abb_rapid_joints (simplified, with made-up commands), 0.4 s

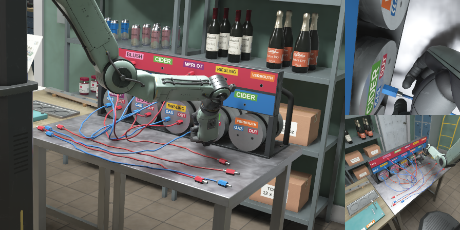R joints 32 23 64 34 -84 78, 656 -149 56, 46 82 -34, -1 -38 -93, 11, tips 23 35 128, 23 78 131, 8 52 89, -13 48 79. Torso joints 758. Base. Camera -861 -985 558, 82 51 -25, 54 -84 7
MoveAbsJ [32.0,23.4,64.4,34.2,-83.5,78.2], v10, fine, tool0;
g_MoveTo 11.3;
Set_thumb [22.5,34.8,128.5];
Set_index [23.2,78.1,130.7];
Set_middle [8.3,52.3,89.3];
Set_ring [-13.3,48.4,79.3];
Set_torso [758.3];
Set_base [0.0,0.0,0.0];

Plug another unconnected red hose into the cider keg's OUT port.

MoveAbsJ [33.8,22.9,66.3,34.2,-85.4,77.6], v50, fine, tool0;
g_MoveTo 12.3;
Set_thumb [22.9,34.4,128.5];
Set_index [23.2,77.8,130.7];
Set_ring [-13.3,48.4,79.4];
Set_base [0.1,0.0,0.0];
